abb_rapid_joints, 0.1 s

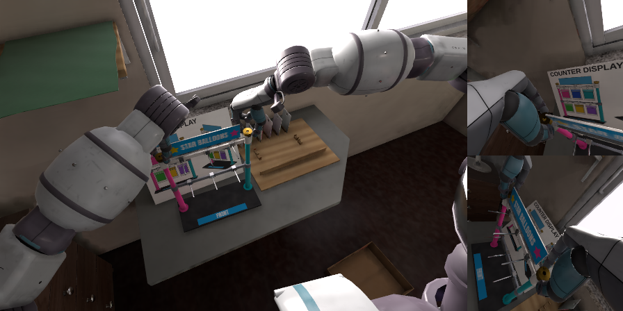R joints 129 25 -92 109 78 -60 40, 657 151 340, 0 0 -100, 65 76 -1, 12, tips 21 33 153, 23 78 155, 9 55 91. L joints 107 76 -65 126 59 -105 87, 618 430 342, -1 0 -100, -68 -73 1, 12, tips 21 -34 153, 24 -79 155, 9 -54 91. Torso joints 429. Base. Camera 132 279 865, 63 -9 -77, -21 -98 -5
T_ROB_R: MoveAbsJ [129.5,25.4,-91.6,109.0,78.3,-60.0,39.8], vmax, fine, tool0;
T_ROB_R: g_MoveTo 12.3;
T_ROB_R: Set_thumb [20.9,33.5,153.0];
T_ROB_R: Set_index [23.4,77.6,154.7];
T_ROB_R: Set_middle [8.7,54.7,90.8];
T_ROB_L: MoveAbsJ [107.3,75.9,-64.7,126.0,58.9,-105.5,87.4], vmax, fine, tool0;
T_ROB_L: g_MoveTo 12.1;
T_ROB_L: Set_thumb [21.4,-33.9,153.4];
T_ROB_L: Set_index [23.6,-78.6,154.9];
T_ROB_L: Set_middle [8.6,-54.1,91.4];
Set_torso [428.9];
Set_base [0.0,0.0,0.0];

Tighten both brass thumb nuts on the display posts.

T_ROB_R: MoveAbsJ [131.9,22.2,-93.5,111.5,68.9,-70.9,67.9], vmax, fine, tool0;
T_ROB_R: g_MoveTo 0.0;
T_ROB_R: Set_thumb [22.9,47.7,149.2];
T_ROB_R: Set_index [25.3,65.7,150.7];
T_ROB_R: Set_middle [8.7,54.6,87.3];
T_ROB_L: MoveAbsJ [105.0,82.1,-62.9,126.3,63.2,-88.1,65.9], vmax, fine, tool0;
T_ROB_L: g_MoveTo 0.0;
T_ROB_L: Set_thumb [22.5,-48.5,149.9];
T_ROB_L: Set_index [24.5,-67.7,151.4];
T_ROB_L: Set_middle [8.6,-54.1,87.4];
Set_base [0.1,-0.2,0.0];
